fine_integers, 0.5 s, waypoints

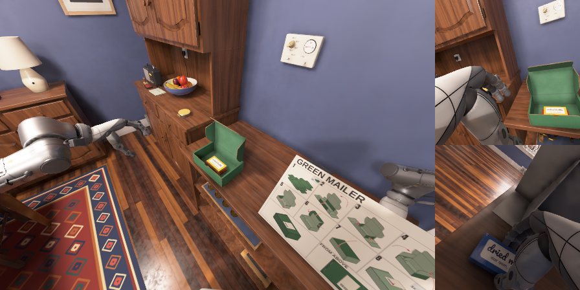R 413 -593 819, -3 -3 -100, -75 66 1, 49, tips 13 17 134, 25 82 135, 7 83 136, -12 83 131. L 559 311 1103, 22 -46 -86, -92 21 -34, 75, tips 11 -5 134, 25 -97 135, 6 -96 136, -11 -97 131. Base. Camera 153 -9 1464, 75 6 -66, 7 -100 -1
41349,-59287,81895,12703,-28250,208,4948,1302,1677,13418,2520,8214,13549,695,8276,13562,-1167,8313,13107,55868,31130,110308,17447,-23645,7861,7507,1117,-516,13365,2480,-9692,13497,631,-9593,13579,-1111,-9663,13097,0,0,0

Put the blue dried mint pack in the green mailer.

43532,-57231,98449,9158,-29570,239,3548,1407,3499,13150,2460,7267,13428,674,7675,13440,-1164,8101,13064,55852,31165,110328,17460,-23644,7857,7608,1164,-503,13368,2482,-9677,13498,631,-9602,13581,-1108,-9653,13097,1,-3,-5
